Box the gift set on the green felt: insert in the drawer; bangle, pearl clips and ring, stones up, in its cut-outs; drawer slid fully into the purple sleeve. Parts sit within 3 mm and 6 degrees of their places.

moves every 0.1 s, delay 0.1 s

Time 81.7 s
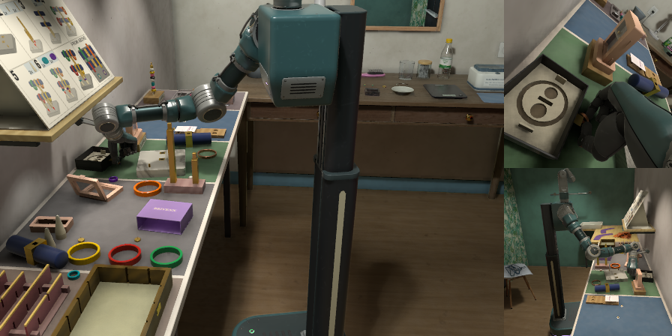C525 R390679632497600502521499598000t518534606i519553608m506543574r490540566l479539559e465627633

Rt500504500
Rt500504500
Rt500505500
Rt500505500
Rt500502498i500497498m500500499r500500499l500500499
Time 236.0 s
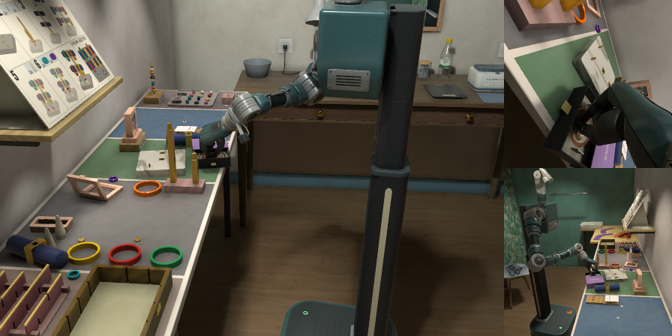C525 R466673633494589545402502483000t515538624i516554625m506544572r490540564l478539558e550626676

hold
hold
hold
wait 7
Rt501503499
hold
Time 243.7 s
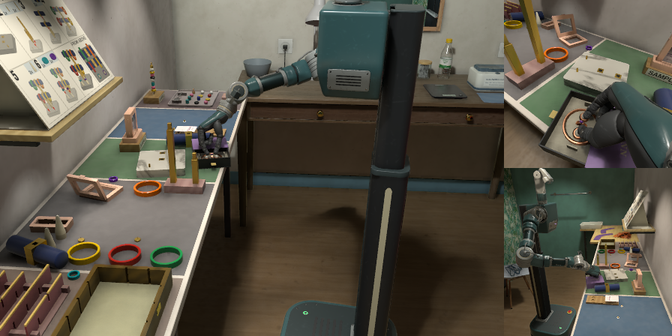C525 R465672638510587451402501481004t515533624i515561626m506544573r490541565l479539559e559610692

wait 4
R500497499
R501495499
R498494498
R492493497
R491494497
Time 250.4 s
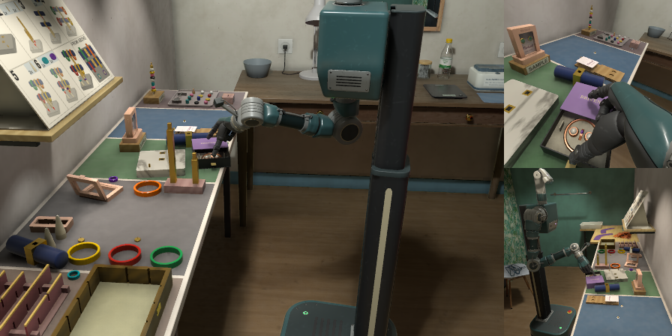C525 R466666636449586500483490598065t512494625i521605624m506544574r490541566l479539560e573647635

R502508492500505499500t500501500e494500499
R501508495e496500503
R500505498500501500500e498500504
R500502500
R501501500
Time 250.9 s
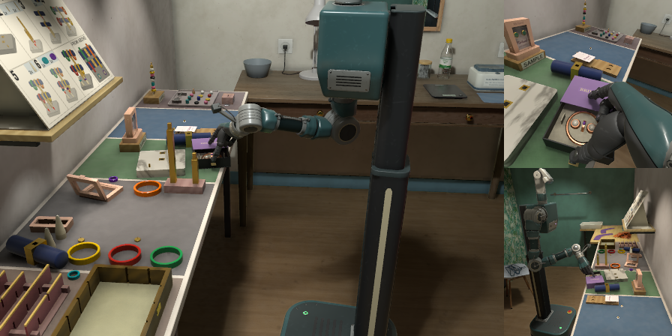C525 R467670634450587503489490599064t512495624i521605625m506544574r490541566l479539560e570647635

R501501500
hold
R500500500
R500500500
hold
hold
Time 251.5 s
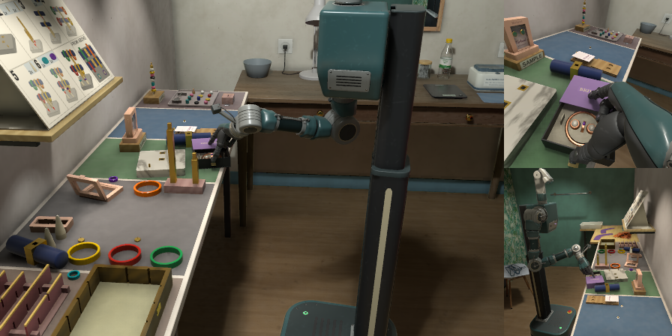C525 R466670634450587503489490599064t512494624i521604625m506544574r490541566l479539560e570647635

R501501499
hold
hold
Ri499502499
hold
hold
R500501499i499502499
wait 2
R501501499t502501501i499502499
R501501500
R500501502t501500500
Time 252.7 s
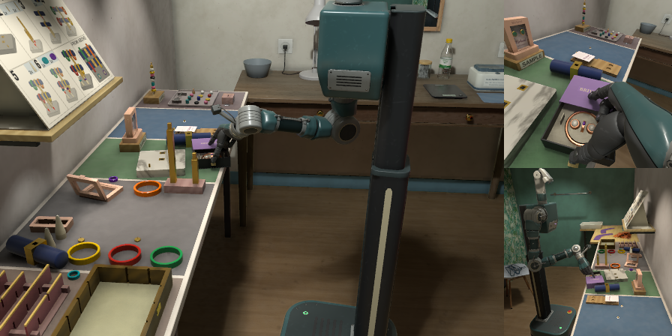C525 R467671634450586504489490599064t513494624i521604625m506544574r490541566l479539560e571647635

R500501503t501500500
R500501504499500500500i499502499
R501501505t501500500i499502499
R500502506i499502499
R500502506t501501500i499502499
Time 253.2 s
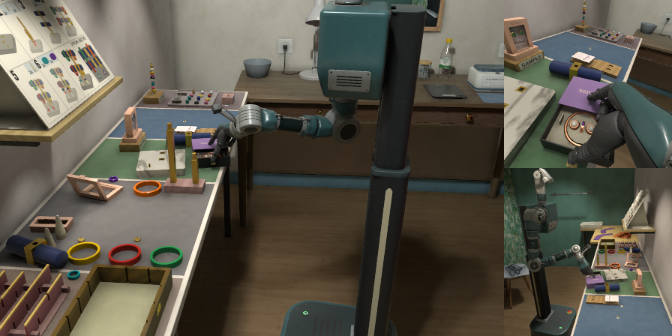C525 R467671636449586503489490599064t514493624i521600626m506544574r490541566l479539560e571646637

R500502506t501502500i499502499
R499502506t501503501i499502500
R499502506i498502500
R499503506
R499502505t498500500i498504499
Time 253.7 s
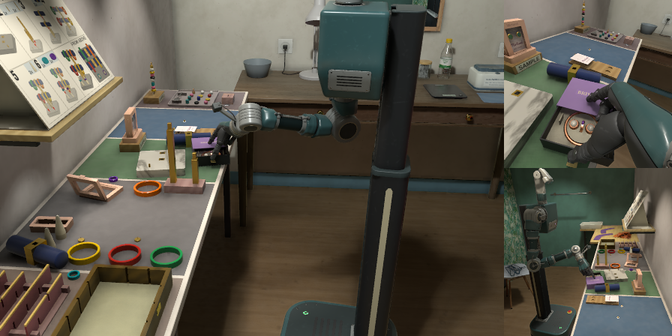C525 R466670639449586503489490599061t515495625i521597627m506544574r490541566l479539560e571646638

R499502504498500499500t498499499i498502499
Rt498498499i498502499
Rt499499499
Rt499500500
Ri499502499
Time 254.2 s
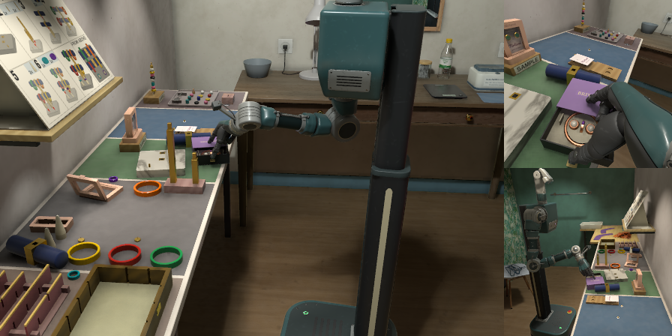C525 R466670641449586503489491599060t513494624i520594627m506544574r490541566l479539560e571646639

hold
R501504499500500499500
R501504498501500499500
hold
R500503499
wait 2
Ri499501500
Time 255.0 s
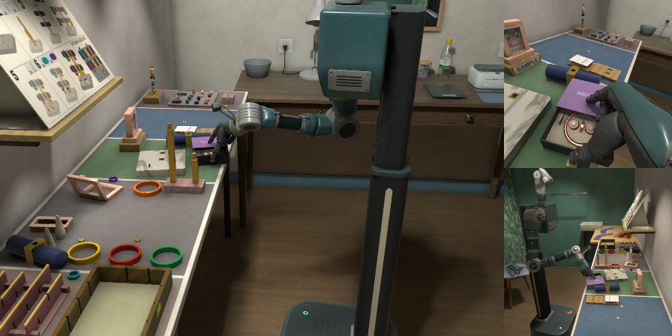C525 R466670641450586504489489599060t513494624i521594627m506544574r490541566l479539560e571646639

hold
Ri499501500
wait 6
R500502499500500500500
R500502499501500500500i499500500
hold
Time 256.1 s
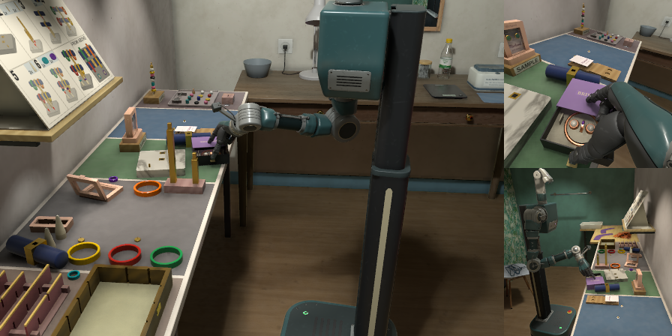C525 R466670641449586505489488599060t513494624i521595627m506544574r490541566l479539560e571646639

hold
Ri499502499
hold
hold
Ri499502499
R501501499
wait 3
Ri500502500
hold
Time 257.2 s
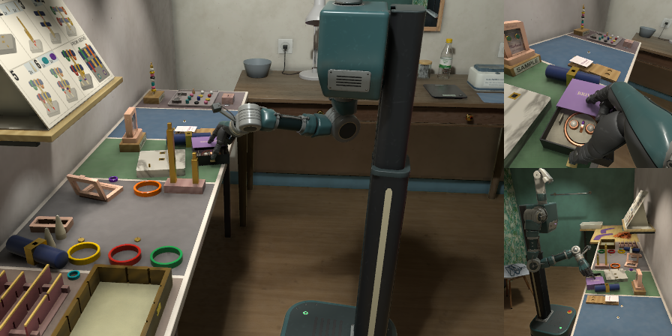C525 R466670641449586505489487599060t513494624i521594627m506544574r490541566l479539560e571646639

hold
R500501500i499500500
hold
R500501501
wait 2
R500501500
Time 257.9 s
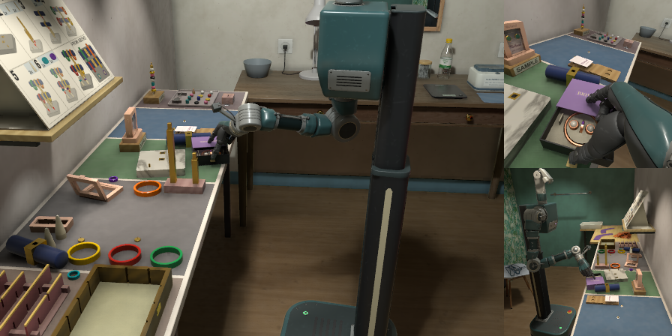C525 R466670641449586505489487599060t513494624i521595627m506544574r490541566l479539560e571646639

hold
Rt501501501
Ri500503499
Rt501502501
hold
Rt501499499i500504499
Rt501498499
hold
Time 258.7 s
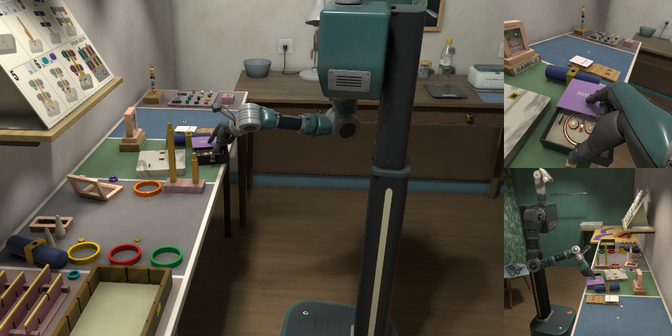C525 R466670641449586505489488599060t514494625i521594627m506544574r490541566l479539560e571646639

Rt499500499
Rt498501500
Rt498502500
Ri500503499
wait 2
R500500499i500504499
R500500497t500500501
R501499497
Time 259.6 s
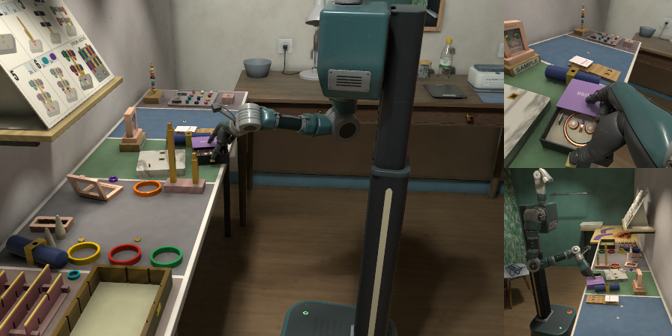C525 R466670641449586505489488599060t512494624i521594628m506544574r490541566l479539560e571646639

R501498497
R501496497t500501500
R501494496e497499502
R501494494
R502496492
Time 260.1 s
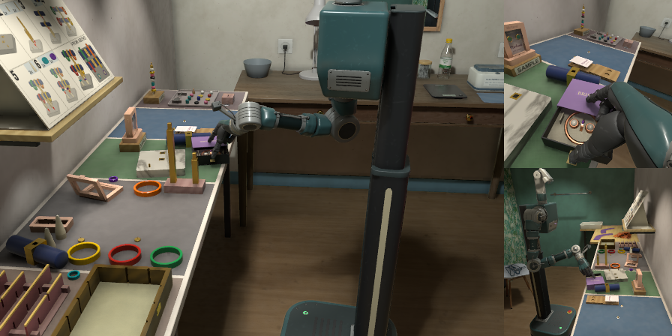C525 R466669640450586505489488599060t512494625i521596627m506544574r490541566l479539560e571646639

R502498493
R501499496
hold
hold
Rt503502500i494504498
Rt503508500i494498498
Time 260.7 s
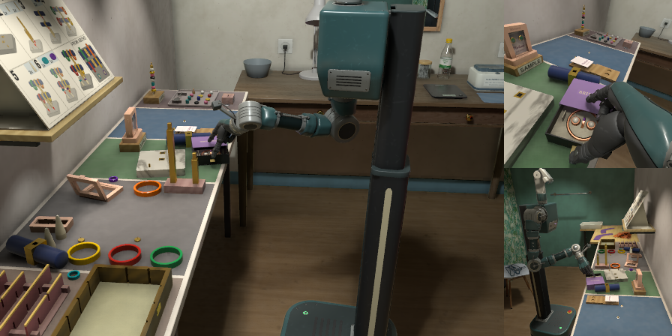C525 R466668638450586505489488599060t512494624i521596627m506544574r490541566l479539560e570646638

Rt502509500i495494498
Rt500504500
Rt500503500i500499499
Rt500502500i500498500
Rt500508500i500494501m500500499r500500499l500500499
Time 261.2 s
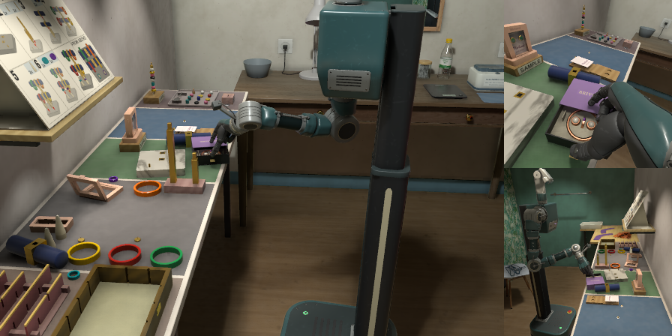C525 R466668638450586505489488599049t515503625i515590625m506544574r490541566l479539560e570646638

Rt500501500i500498500m499500500r500499500l501500500
Ri500501500l501500500
Rm500500501
hold
hold
R500502499504498500500
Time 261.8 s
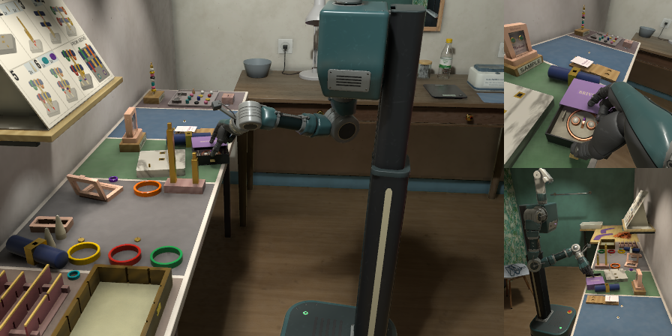C525 R466668638450586505489488599046t515505625i515589625m506544574r490540566l479539559e570646638

R499504498507496500500
R499504499505497500500
R500503500
hold
R500501500
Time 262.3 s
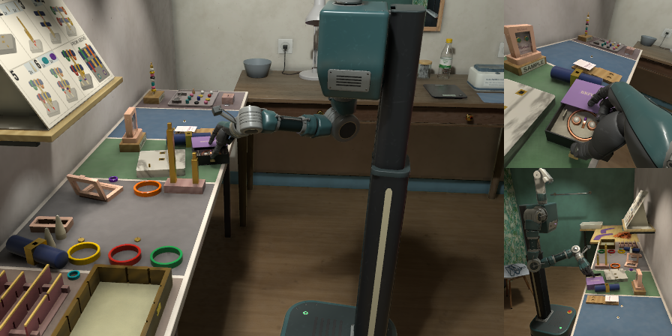C525 R466670638449586508485482597047t515505625i515589626m506544575r490540566l479539559e571646639

hold
hold
R501500499
hold
hold
R501501499
Ri499501500
hold
R500501499
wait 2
R500501500
R500501501
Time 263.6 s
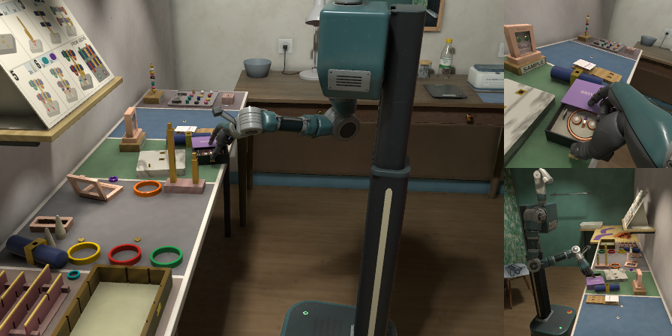C525 R466670638449586509485481597047t515504625i515590626m506544575r490540566l479539559e571646639

R500501503i499500500
R500501504i499500499
R500501504
R500501504
R499501504
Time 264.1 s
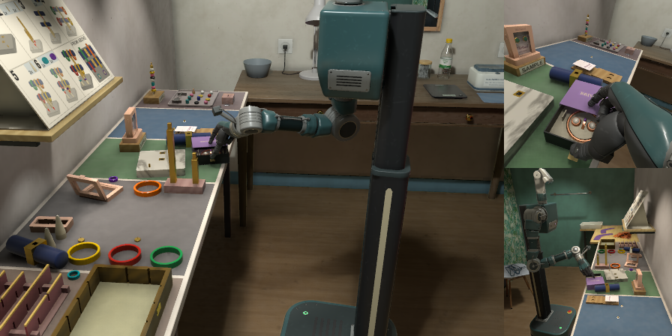C525 R466670640449586508485481597048t515503624i515589625m506544575r490540566l479539559e571646640

R500501503500500500500
R500501502
Rt499502500i499501501
hold
hold
R500501501t500502500
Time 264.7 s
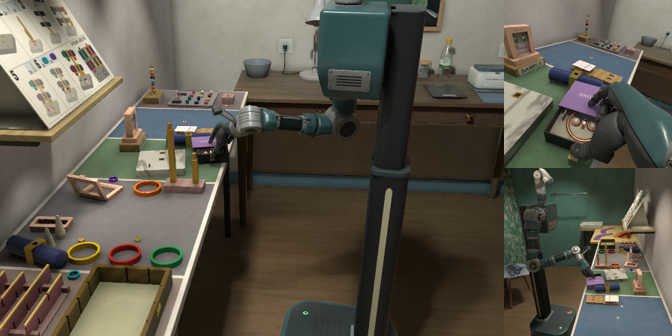C525 R465670641449586509485481597048t515504624i514589626m506544575r490540566l479539559e571645641

hold
R500501502
R500501503i500500499
R500501505
R500501505
R499501505
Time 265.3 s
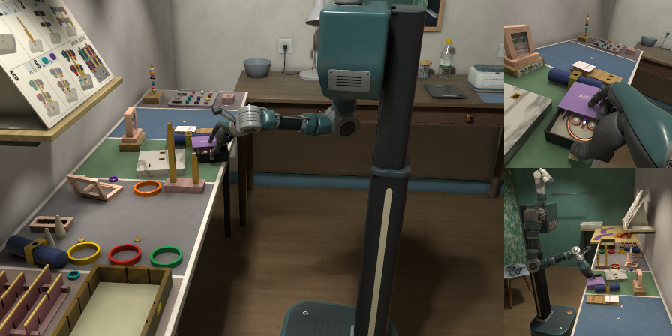C525 R465670642449586509485481597047t515504624i515588625m506544575r490540566l479539559e571645641

R499500505
R499500505t499502500i500502501
R499500505
R500500505
R500500505
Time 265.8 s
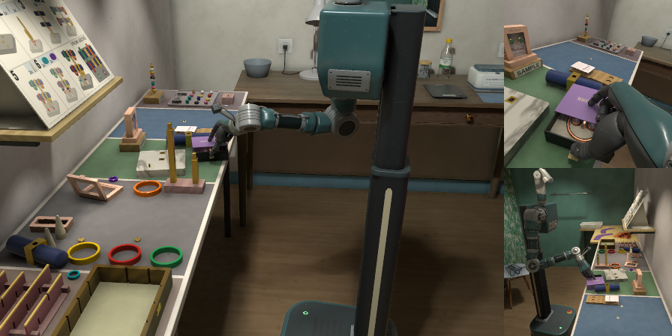C525 R465670645449586508485482597047t515504624i515590625m506544575r490540566l479539559e571645643

R500501503i500499500e499498507
R500501502e499498506
Re500499502
Rt499501500
hold
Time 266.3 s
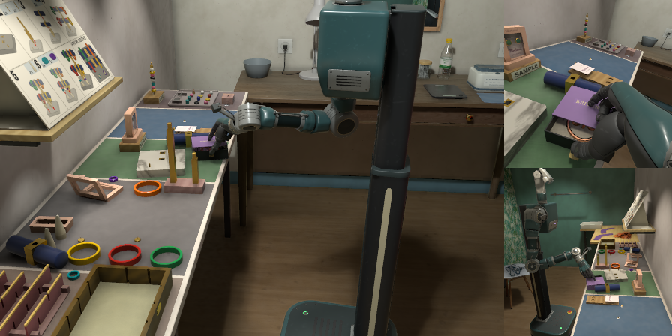C525 R464670647449586509485481597046t515505624i515590626m506544575r490540566l479539559e571644645

Ri500500499
Rt500500499
R500500500
R500500500
R500500501i499499500
R500500502499500500500t500500501
R500500504
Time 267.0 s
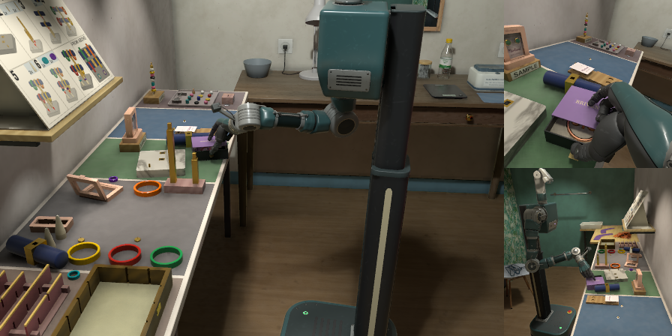C525 R464670648449586509485481597047t515504623i515589625m506544575r490540566l479539559e571644645

R500501504t501500501i499501501
R499501505
R499501505t502501500
R499501505t502502500
R499501505
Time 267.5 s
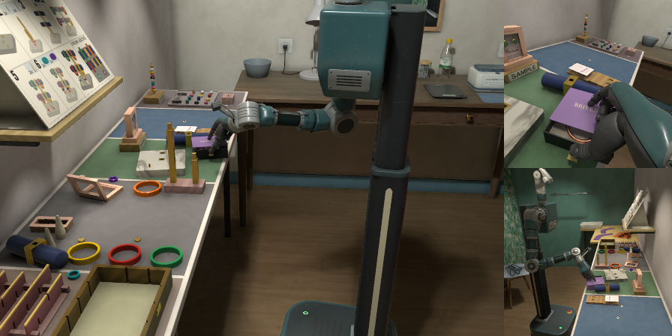C525 R464670650449586508485482597048t516503624i515588626m506544575r490540566l479539559e571644646

R500501504i499502499
R500501503t501502500
hold
hold
Ri500501500
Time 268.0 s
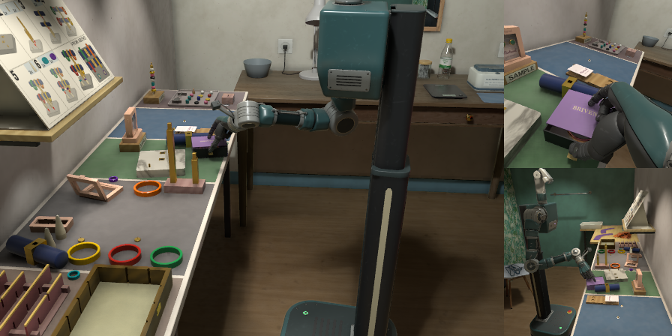C525 R464670652449586508485482597047t517504624i515589625m506544575r490540566l479539559e571644647

hold
Rt498500500
hold
R500500500
R500501501
R500501502t499500500
R500501502i499500500
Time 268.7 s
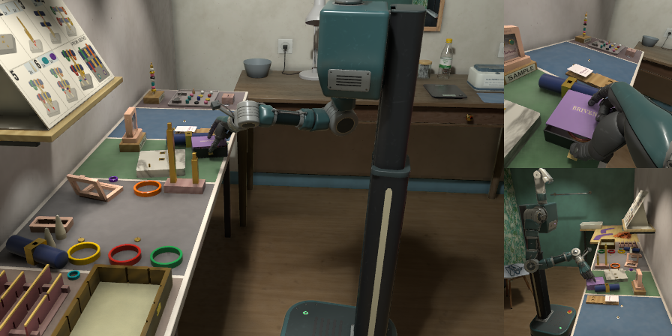C525 R464670652449586508485482597048t516504624i515590625m506544575r490540566l479539559e571644647

R500501502
R500501502501500500500
R499501503t499501500i499500500
R499501503
R500501503i500500501
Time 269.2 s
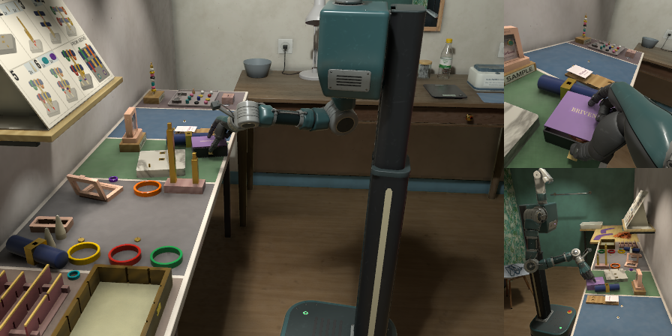C525 R463670654449586509485481597048t516503624i515589625m506544575r490540566l479539559e571643648

R500501503
hold
R500501501t499502501
R500501501
Ri499500499
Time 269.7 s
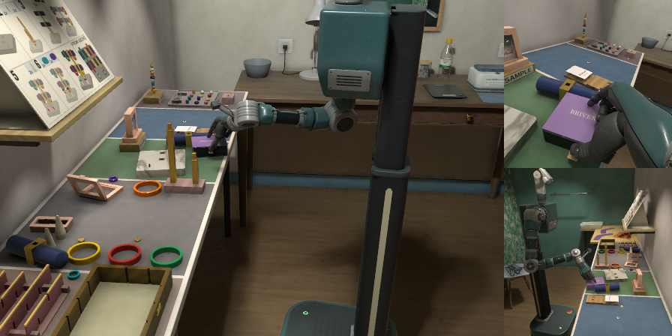C525 R463670655449586509485481597047t515504624i515589626m506544575r490540566l479539559e571643648

Rt499502500i499501499
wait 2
R500501500
R500501501
hold
R500501501
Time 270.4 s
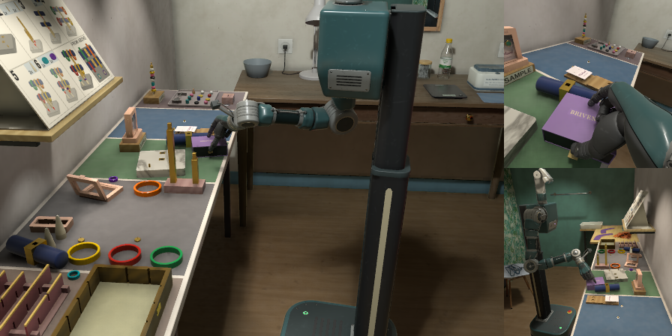C525 R463670655449586509485481597046t515505625i515589625m506544575r490540566l479539559e571643649

hold
Rt499501499
hold
R500501499i499501500
Rt500501500
R501500498
R501498498
R501494497
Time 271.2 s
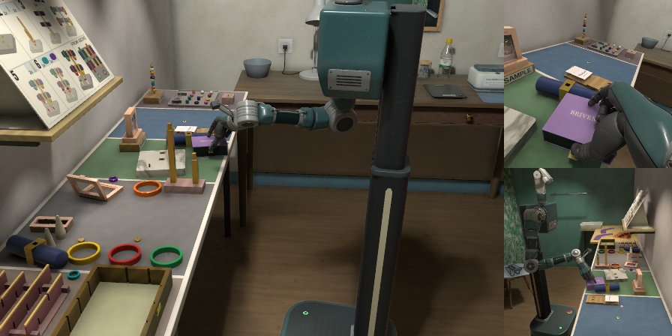C525 R463670655449586509485481597047t515504624i515590625m506544575r490540566l479539559e571643649

R500490497
Rt500500501i500499500
Ri501499500
R501499499
hold
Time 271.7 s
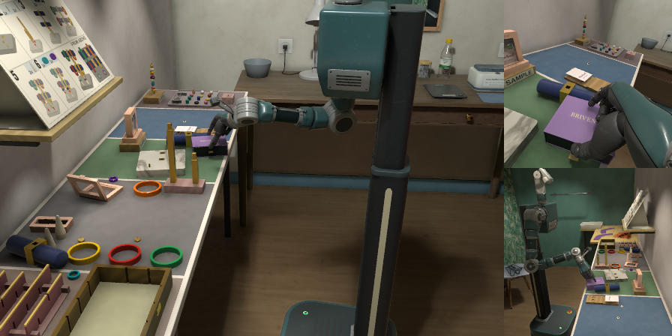C525 R463668655449586509485481597047t514505625i514589625m506544575r490540566l479539559e571643648

hold
hold
R501489498t501493499i500507500e498499505
R501478497t500487499i500511500
R502471491t500484498i500514499
R503468485i500510498
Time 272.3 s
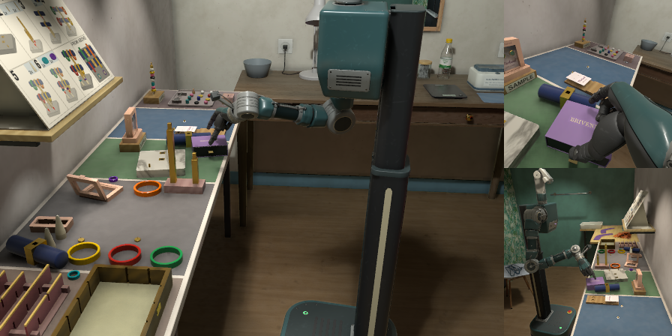C525 R463663655449586509485481597056t515499624i515596626m506544575r490540566l479539559e570643649

R504469482
R503472483e488502495
R503477485
R502482488
R502490493
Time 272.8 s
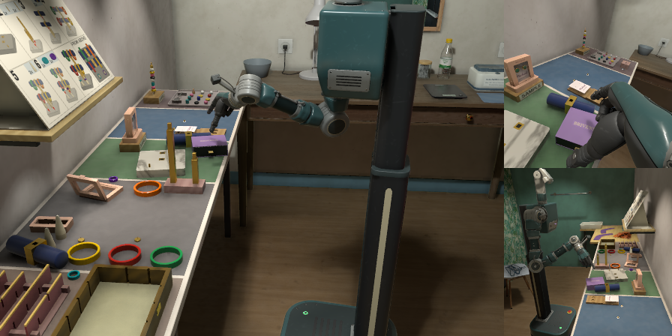C525 R464647646449586509485481597072t515488623i515606624m506544575r490540566l479539559e564644646

R501496497
hold
hold
hold
hold
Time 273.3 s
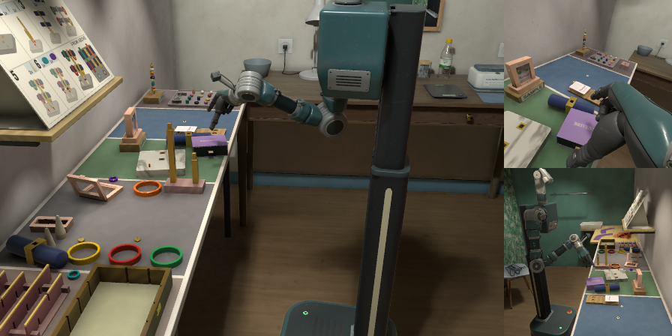C525 R465645645449586509485481597072t515488623i515606624m506544575r490540566l479539559e563645645

hold
hold
hold
hold
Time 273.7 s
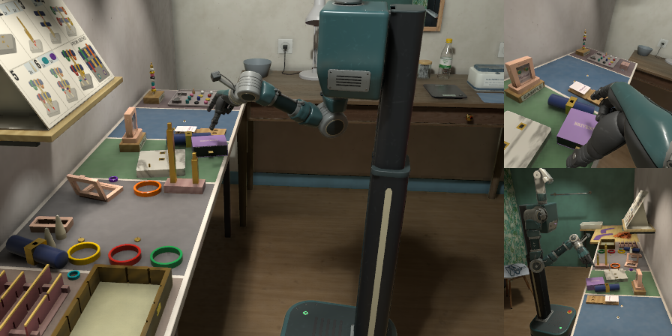C525 R465645645449586509485481597072t515488623i515606624m506544575r490540566l479539559e563645645

hold
hold
hold
hold
hold
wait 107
done
